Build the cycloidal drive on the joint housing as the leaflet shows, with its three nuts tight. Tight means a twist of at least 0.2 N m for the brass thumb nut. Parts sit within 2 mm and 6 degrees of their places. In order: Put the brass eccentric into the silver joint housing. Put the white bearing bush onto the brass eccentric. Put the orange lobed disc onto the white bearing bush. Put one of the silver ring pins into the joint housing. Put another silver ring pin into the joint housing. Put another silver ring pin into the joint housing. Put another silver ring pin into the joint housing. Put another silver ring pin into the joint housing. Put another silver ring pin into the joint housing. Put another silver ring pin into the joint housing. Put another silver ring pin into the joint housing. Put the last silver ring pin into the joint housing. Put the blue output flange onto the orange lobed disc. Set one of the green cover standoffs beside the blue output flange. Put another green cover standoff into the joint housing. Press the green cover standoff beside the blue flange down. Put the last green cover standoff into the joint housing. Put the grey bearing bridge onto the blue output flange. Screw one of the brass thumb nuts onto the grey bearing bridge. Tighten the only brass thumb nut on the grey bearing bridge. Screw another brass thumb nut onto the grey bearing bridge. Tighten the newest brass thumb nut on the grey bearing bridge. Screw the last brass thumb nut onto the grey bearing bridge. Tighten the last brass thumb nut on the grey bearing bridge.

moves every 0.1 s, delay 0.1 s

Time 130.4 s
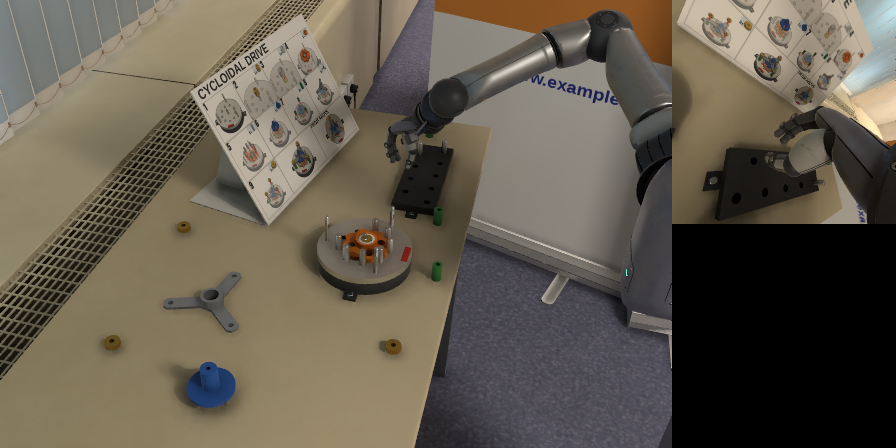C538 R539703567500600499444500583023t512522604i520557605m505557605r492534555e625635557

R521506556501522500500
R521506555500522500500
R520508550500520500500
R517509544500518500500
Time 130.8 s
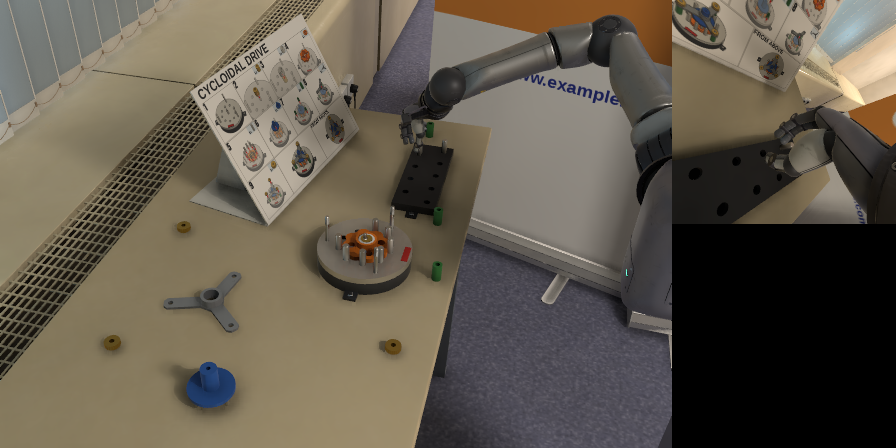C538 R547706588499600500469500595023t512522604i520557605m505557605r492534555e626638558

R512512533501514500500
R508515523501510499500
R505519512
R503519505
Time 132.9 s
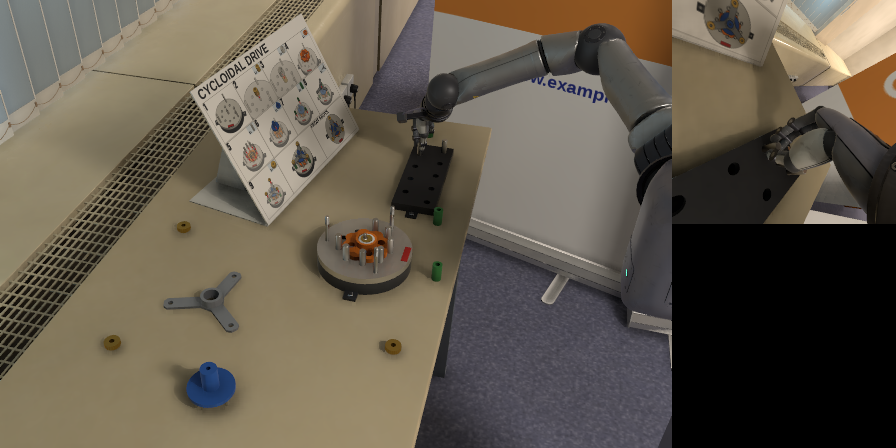C538 R551715600499600500486500599008t513526604i520546606m505547606r492534555e623641558

R500481497t500506499i500500499m500497499e506498501
R497477492500501500500t500505499i500498499m500497499r500500497
R493478484
R486483471500502500500i499497499r500500498
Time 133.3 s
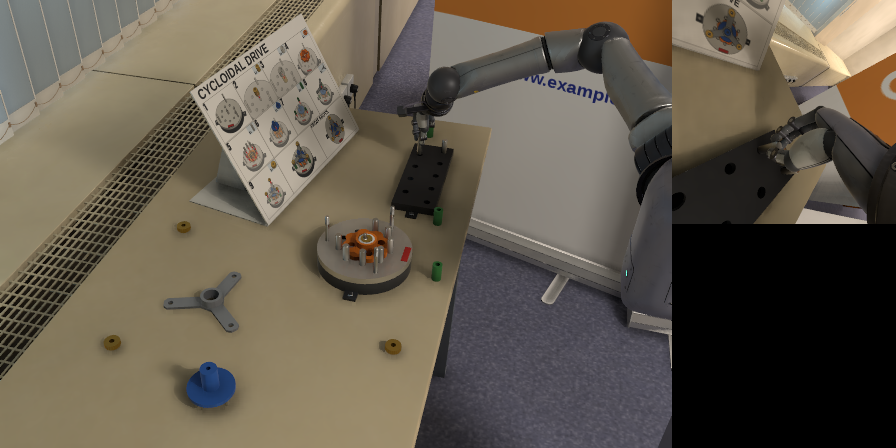C538 R551710599499600500486500599006t513528604i520547605m506546606r492534553e624639558

R481487459500503500500r500501498
R476490449500504500500
R473492443500504500500t500505498
R472493440500504499500i500498500r499501499
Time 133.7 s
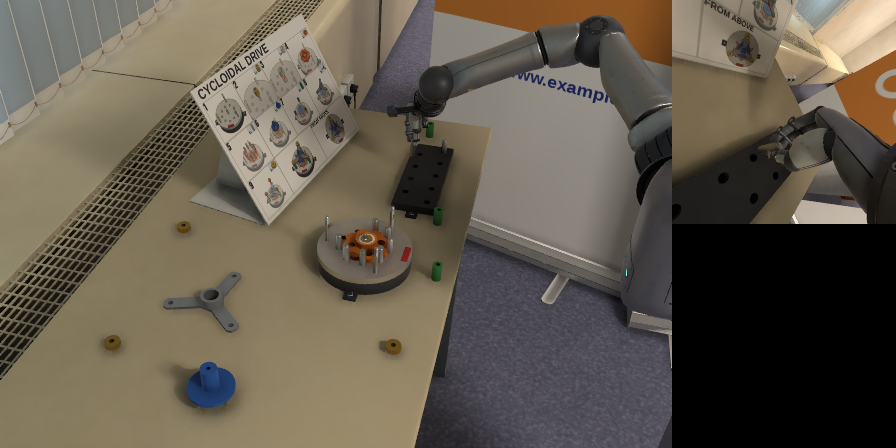C538 R544705584499600500490500599006t513528604i520547605m506546606r492535551e617634555

R472493439500504499500
R472493439500504500500
R472493438500504500500t500505499i499497499m499496498
R471492438500503500500t500506499r500500499
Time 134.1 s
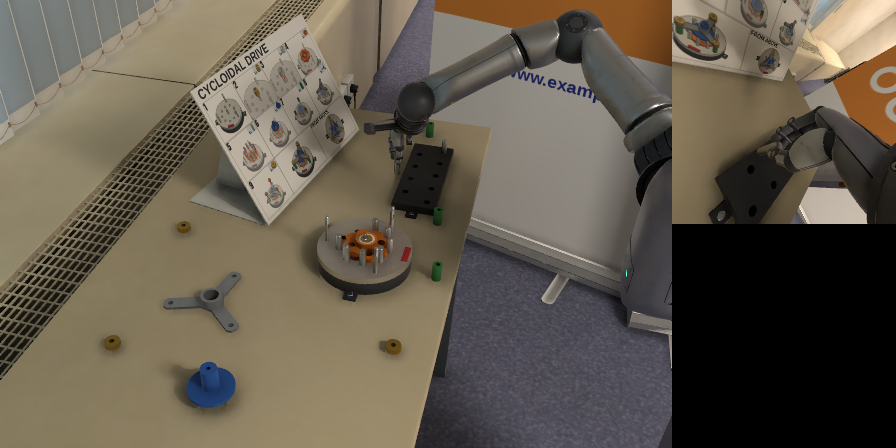C538 R533703563500600500495500600006t513528604i520547606m506546606r491536550e603630546

R471492439500504500500
R472493440500504500500t500507498
R473494441499504500500r500500499
R476495446499503500500
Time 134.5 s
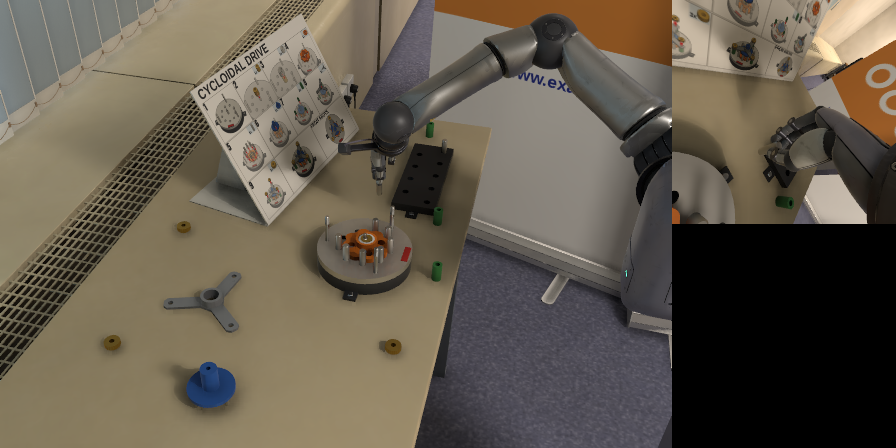C538 R523701541500600501500499600005t513529604i520547605m505546605r491535549e590629534

R480498454m500496498
R485504466500502500500i499496498r500500499
R490508477t500505499i499497499
R495507488500501501500t499504499i500498499m500497499
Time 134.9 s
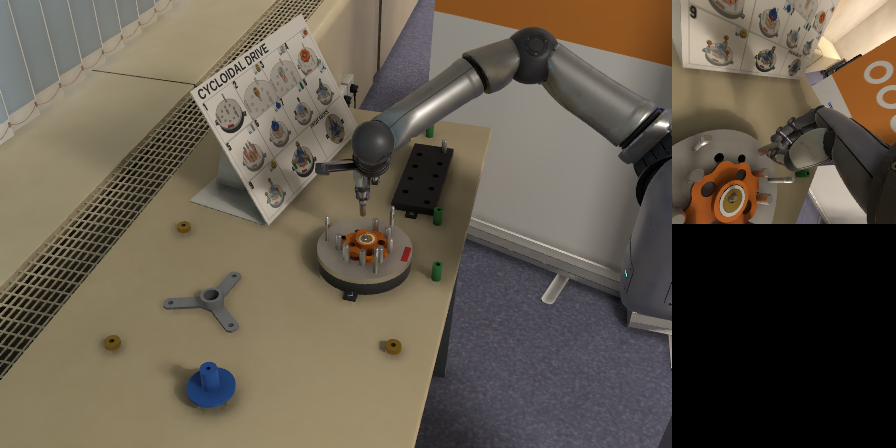C538 R516701526500600500503500600005t513529604i520547605m505546605r491536548e582631525

Rr500500501
hold
hold
hold
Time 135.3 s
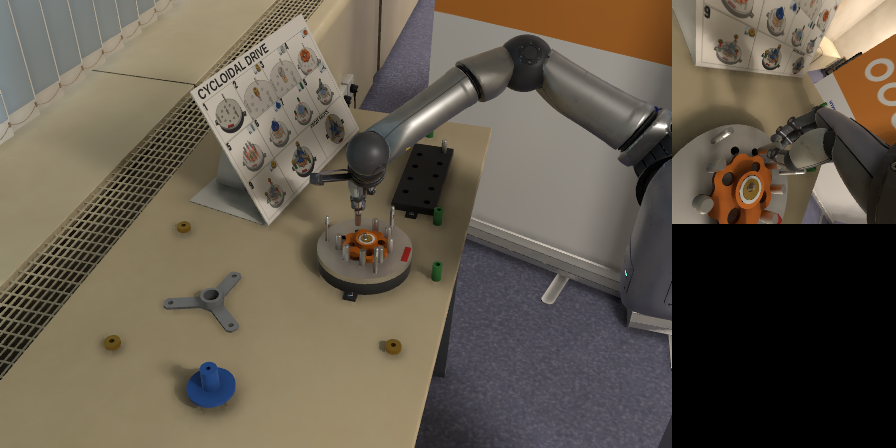C538 R515703524500600500504500600005t513528604i520547605m505546606r491536549e581632525

R501500500
R501502501
R501504501
R500506500
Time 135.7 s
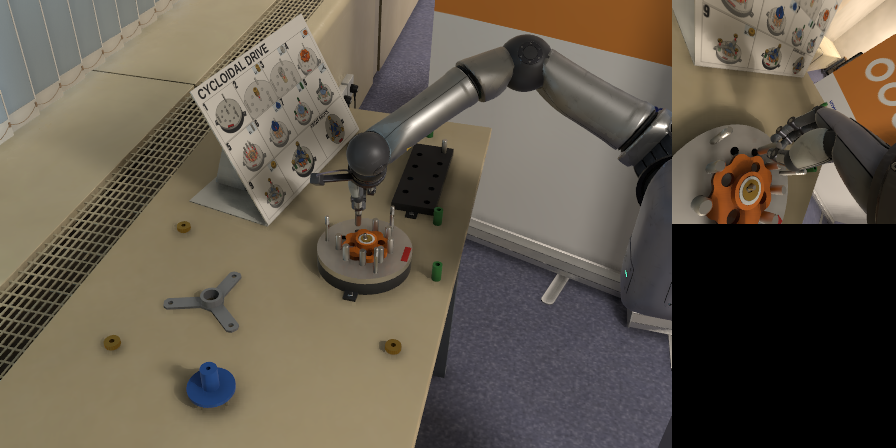C538 R515703525500600500504500600005t513528604i520547605m505546606r491536549e581632525

R500507499
R501507499
R501506499
R501505499
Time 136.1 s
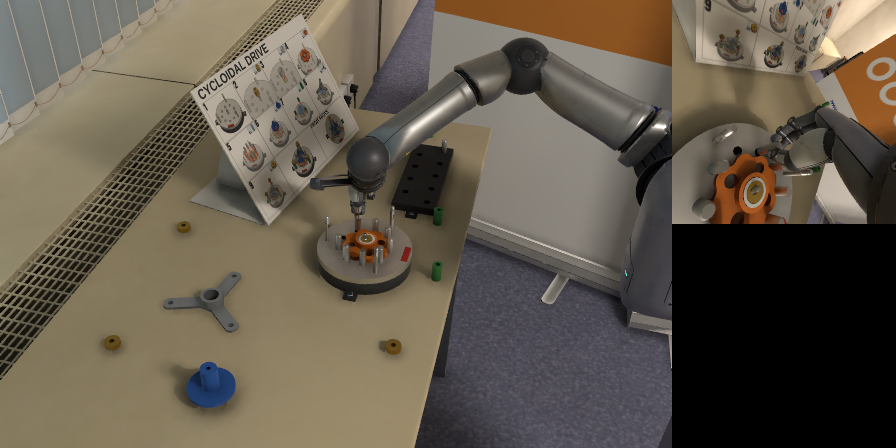C538 R515706525499600500504500600005t513528604i520547605m505546606r491536549e581633525

R501504499
R501503498
hold
hold
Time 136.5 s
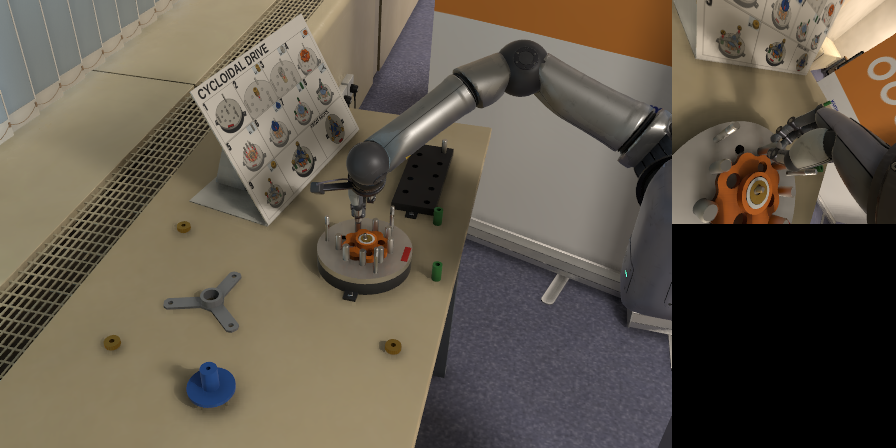C538 R515708525500600500504500600005t513528604i520547605m505546606r491536549e580634525

hold
R500501499
R500503499
R501505499
R501505499
